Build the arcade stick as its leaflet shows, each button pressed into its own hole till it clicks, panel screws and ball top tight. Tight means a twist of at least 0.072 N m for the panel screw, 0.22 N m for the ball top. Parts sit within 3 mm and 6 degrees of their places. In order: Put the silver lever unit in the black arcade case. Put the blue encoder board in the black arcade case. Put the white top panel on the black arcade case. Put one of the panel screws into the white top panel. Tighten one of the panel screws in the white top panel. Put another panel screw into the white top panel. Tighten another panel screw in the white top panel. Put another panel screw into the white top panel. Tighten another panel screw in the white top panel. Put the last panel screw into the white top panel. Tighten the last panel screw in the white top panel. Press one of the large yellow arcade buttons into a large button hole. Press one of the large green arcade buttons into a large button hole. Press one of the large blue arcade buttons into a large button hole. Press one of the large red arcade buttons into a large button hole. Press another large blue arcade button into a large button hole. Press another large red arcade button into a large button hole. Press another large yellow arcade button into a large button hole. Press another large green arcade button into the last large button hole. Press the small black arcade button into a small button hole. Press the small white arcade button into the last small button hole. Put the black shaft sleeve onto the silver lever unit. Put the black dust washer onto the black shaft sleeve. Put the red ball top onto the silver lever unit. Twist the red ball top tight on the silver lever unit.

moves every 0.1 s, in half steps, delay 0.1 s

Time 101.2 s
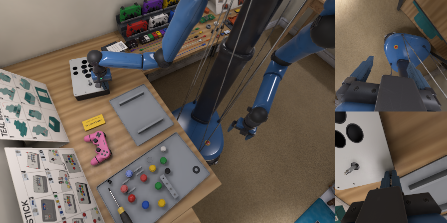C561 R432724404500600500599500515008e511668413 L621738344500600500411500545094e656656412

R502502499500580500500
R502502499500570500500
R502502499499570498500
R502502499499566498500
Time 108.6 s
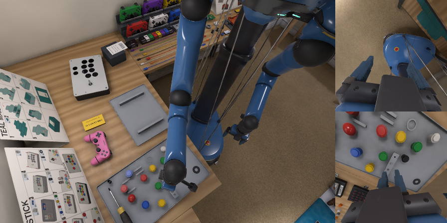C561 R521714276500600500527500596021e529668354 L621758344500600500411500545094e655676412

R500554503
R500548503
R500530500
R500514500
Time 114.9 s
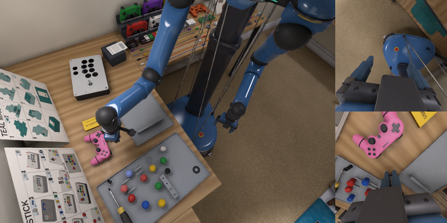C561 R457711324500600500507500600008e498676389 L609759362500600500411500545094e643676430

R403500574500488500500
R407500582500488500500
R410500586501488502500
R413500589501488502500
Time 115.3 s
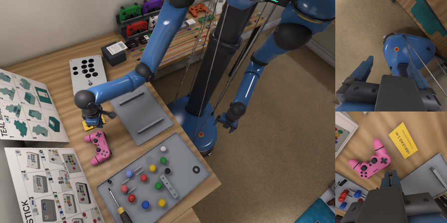C561 R435711341501600500497500600008e489676396 L609759362500600500411500545094e643676430

R420500594501490502500
R425498597501490502500
R431498601500488500500
R434498605500488500500
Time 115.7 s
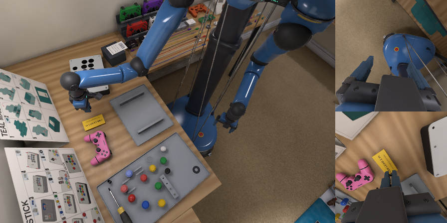C561 R418711362500600500488500599008e482676404 L609759362500600500411500545094e643676430

R441500610501488502500
R447500610501488502500
R455500614500486500500
R460500617500486500500
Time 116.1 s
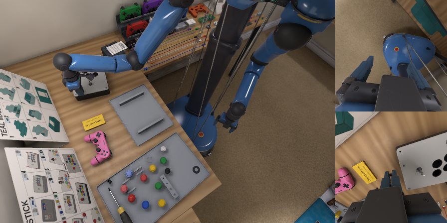C561 R405711387500600499478501598008e477676414 L609759362500600500411500545094e643676430

R464500619501486502500
R469498621501486502500
R470498620501486502500
R463500615502484499500
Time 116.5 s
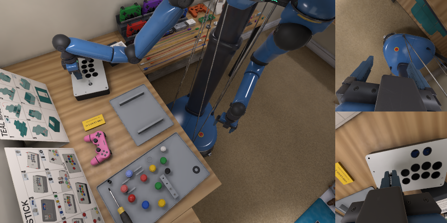C561 R397711413500600499468501595008e473676424 L609759362500600500411500545094e643676430

R445500609502484499500
R432498602501486502500
R424500596501486502500
R424504590501486502500
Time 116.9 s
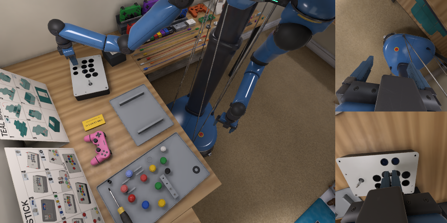C561 R385711437500600499457501590008e465670434 L609759362500600500411500545094e643676430

R439520570501490502500
R458536546500492503500
R477542522
R491538505
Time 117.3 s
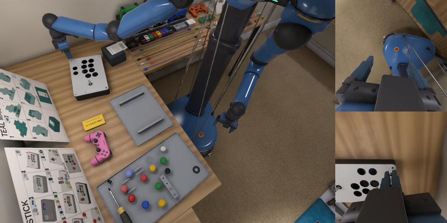C561 R373717451500600499450501587008e453657442 L609759362500600500411500545094e643676430

R499524498
hold
hold
hold
R500500497502500499500
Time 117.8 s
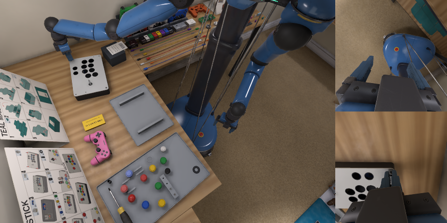C561 R372721451500600500450500587008e452656442 L609759362500600500411500545094e643676430

hold
R499504498
R500508500
R500510500
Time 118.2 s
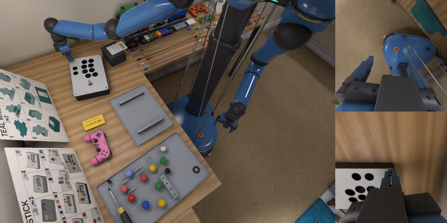C561 R372722451500600500450500587008e451655442 L609759362500600500411500545094e643676430

R500512500
R500506500
hold
hold
R502502499500544500500
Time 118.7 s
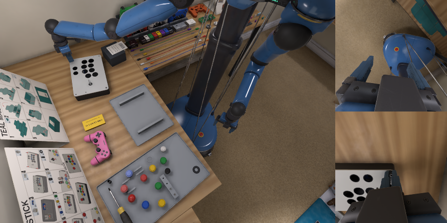C561 R372724451500600500450500587008e451655442 L609759362500600500411500545094e643676430

R502502499500588500500
R502502499500602500500
R502502499500602500500
R502502499500602500500
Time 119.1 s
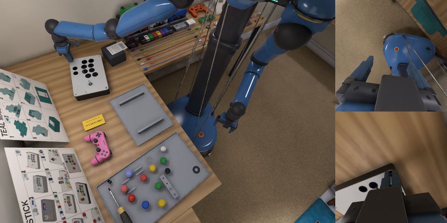C561 R372724451500600500500500600008e451655442 L609759362500600500411500545094e643676430

R502502499500602500500
R502502499499602498500
R500502497499604498500
R500502497500604500500
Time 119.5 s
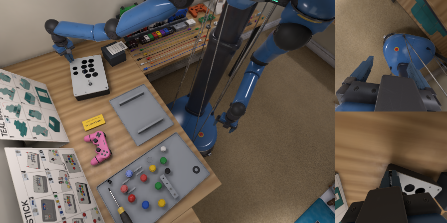C561 R372724451500600500570500571008e451654442 L609759362500600500411500545094e643676430

R502502499500602500500
R502502499500602500500
R502502499500602500500
R500502497500602500500
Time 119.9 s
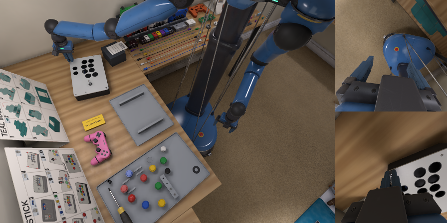C561 R372724451500600500600500501008e451654442 L609759362500600500411500545094e643676430

R502502499500602500500
R502502499498602501500
R500502500498604501500
R500502500500604500500
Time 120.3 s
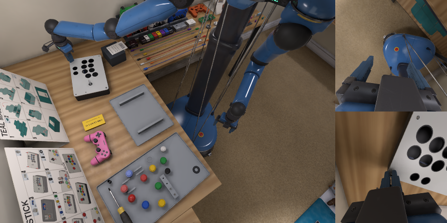C561 R372724451500600500571500430008e451655442 L609759362500600500411500545094e643676430

R502502499500596500510
R502502499500562500507
R502502499499526498500
R502502499499508498500
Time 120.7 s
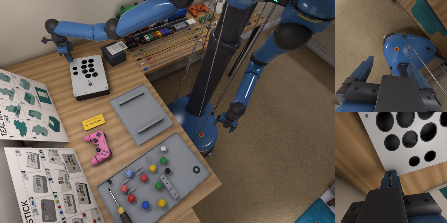C561 R372724451499600500513500401008e451655442 L609759362500600500411500545094e643676430

hold
hold
hold
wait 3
R498498501
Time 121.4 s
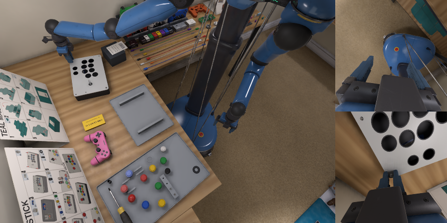C561 R372724451500600499510499400015e451654442 L609759362500600500411500545094e643676430

hold
hold
hold
R501500502500484500500
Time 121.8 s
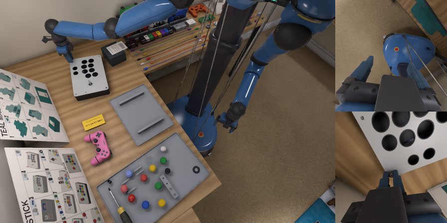C561 R372724451500600499510499400015e451654442 L609759362500600500411500545094e643676430

R501500502500464500500
R500500500501434502500
R502500499501408502500
R502500499500396500500
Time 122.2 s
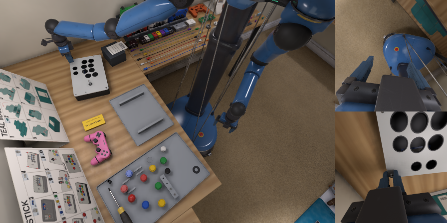C561 R372724451500600500546500411015e451654442 L609759362500600500411500545094e643676430

R500500500500394500500
R498498501500394500500
R500500500500392500500
R500500500500392500500
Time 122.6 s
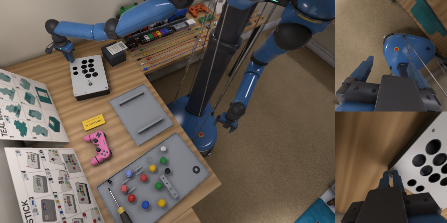C561 R372724451500600500596500472015e451655442 L609759362500600500411500545094e643676430

R502500499500394500500
R500498500500394500500
R500500500502392499500
R500500500500394500500
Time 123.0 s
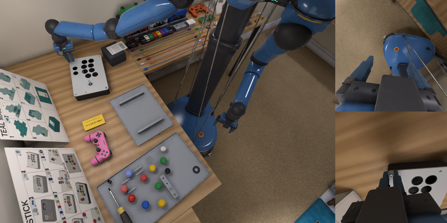C561 R372724451500600500586500551015e451654442 L609759362500600500411500545094e643676430

R500498500500394500500
R501498502500394500500
R500500500500392500500
R500500500500394500500
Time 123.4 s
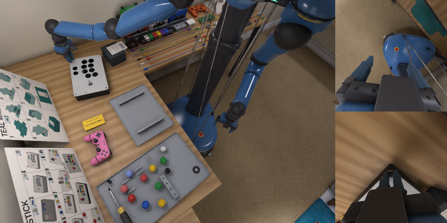C561 R372724451500600500522500598015e451654442 L609759362500600500411500545094e643676430

R500498500500394500500
R500500500500394500500
R500500500500394500500
R500498500500394500500
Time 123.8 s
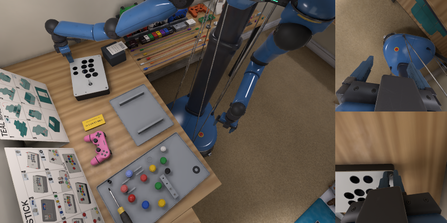C561 R372724451500600500444500583015e451654442 L609759362500600500411500545094e643676430

R500498500500394500500
R500500500500392500500
R500500500501392502500
R500500500501394502500
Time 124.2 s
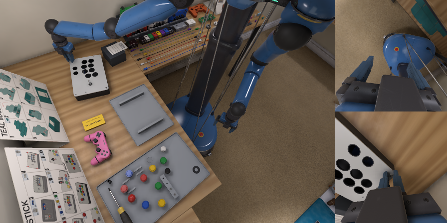C561 R372724451500600500401500515015e451654442 L609759362500600500411500545094e643676430

R502500499500394500500
R500498500500394500500
R501500502500394500500
R501500502500392500500
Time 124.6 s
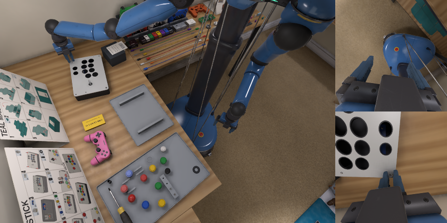C561 R372724451500600500421500439015e451655442 L609759362500600500411500545094e643676430

R500500500500400500485
R500498500500442500500
R500498500500494500500
R500500500500548500500
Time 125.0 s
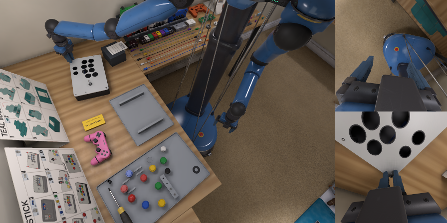C561 R372724451500600500465500406015e451654442 L609759362500600500411500545094e643676430

R500500500500588500500
R500500500500606500500
R500500500500608500500
R500500500500608500500
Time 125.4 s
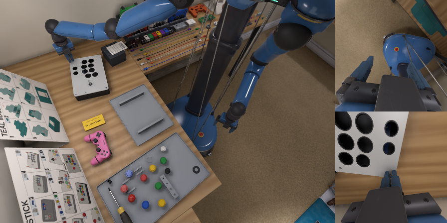C561 R372724451500600500415500447008e451654442 L609759362500600500411500545094e643676430

R500500500500608500500
R500500500500608500500
R500500500500608500500
R500500500500608500500
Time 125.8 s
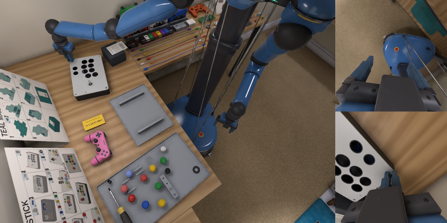C561 R372724451500600500404500527008e451655442 L609759362500600500411500545094e643676430

R500500500500608500500
R500500500500608500500
R500500500500608500500
R500500500500608500500
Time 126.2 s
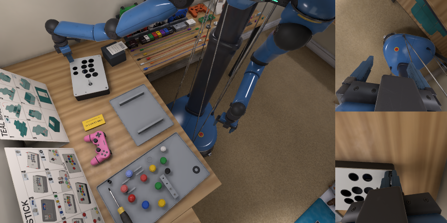C561 R372724451500600500454500589008e451655442 L609759362500600500411500545094e643676430

R500500500500608500500
R500500500500608500500
R498500501500608500500
R498500501500608500500
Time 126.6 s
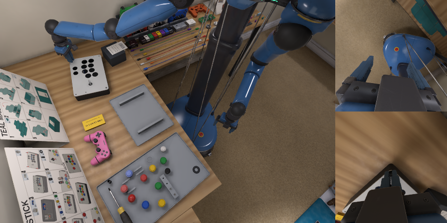C561 R372724451500600500534500594008e451654442 L609759362500600500411500545094e643676430

R498500501500608500500
R498500501500608500500
R498500501501608502500
R500500500501608502500
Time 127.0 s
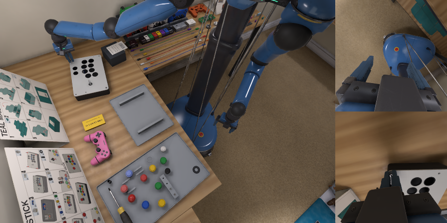C561 R372724451501600500592499539008e450653442 L609759362500600500411500545094e643676430

R500500500501608502500
R501500502500608500500
R501500502500608500500
R501500502500608500500
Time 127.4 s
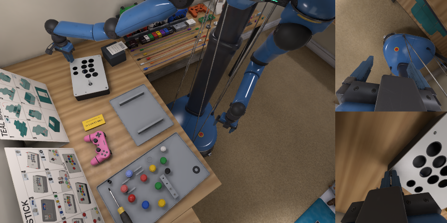C561 R372724451500600500591499458008e451654442 L609759362500600500411500545094e643676430

R501500502500608500500
R501500502500608500500
R501500502500602500510
R501500502502566499507
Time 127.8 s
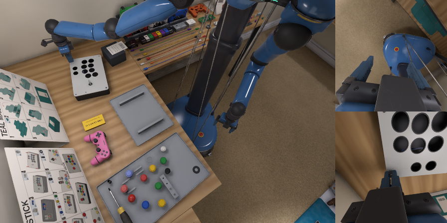C561 R372724451500600499531499405008e451654442 L609759362500600500411500545094e643676430

R501498502502528499500
hold
hold
R499500498500500500500
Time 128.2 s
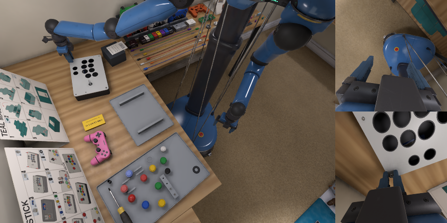C561 R372724452500600500510500401015e451654442 L609759362500600500411500545094e643676430

hold
hold
hold
R500498500500454500500
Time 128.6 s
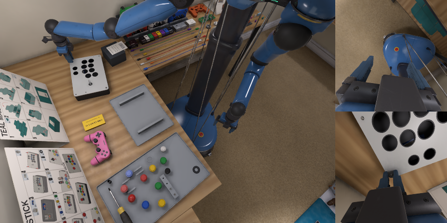C561 R372724451500600500510500400015e451654442 L609759362500600500411500545094e643676430

R501498502500406500500
R500500500500392500500
R502500499500392500500
R500500500498390501500
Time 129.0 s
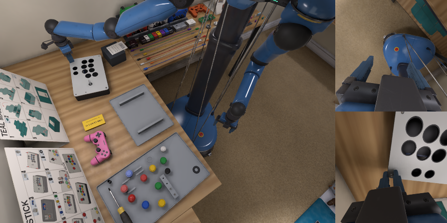C561 R372724451500600500569500427015e450654442 L609759362500600500411500545094e643676430

R500500500500390500500
R500500500500392500500
R500498500500390500500
R501498502500390500500
